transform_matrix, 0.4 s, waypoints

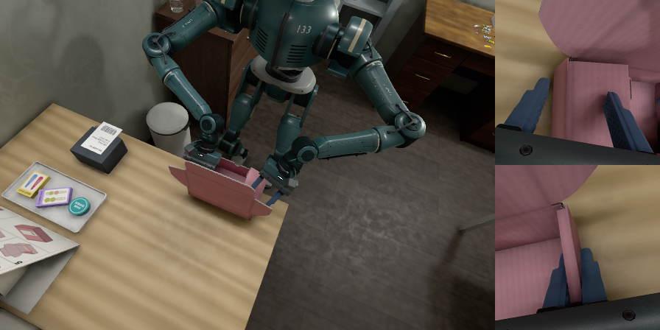R 585 -64 828, 63 4 -77, 7 -100 1, 9. L 565 157 891, 59 -28 -76, -11 -96 27, 59. Base. Camera 900 180 1632, -49 -12 -86, -43 90 12
right matrix: 0.771 0.067 0.634 0.585 0.056 -0.998 0.038 -0.064 0.635 0.006 -0.773 0.828; gripper: 0.009
left matrix: 0.801 -0.109 0.588 0.565 0.076 -0.957 -0.281 0.157 0.593 0.270 -0.758 0.891; gripper: 0.059
base: 0.000 0.000 0.000

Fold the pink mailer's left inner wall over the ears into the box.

right matrix: 0.783 0.070 0.618 0.585 0.058 -0.998 0.039 -0.066 0.620 0.005 -0.785 0.814; gripper: 0.000
left matrix: 0.816 -0.102 0.569 0.566 0.078 -0.956 -0.284 0.145 0.573 0.276 -0.772 0.872; gripper: 0.043
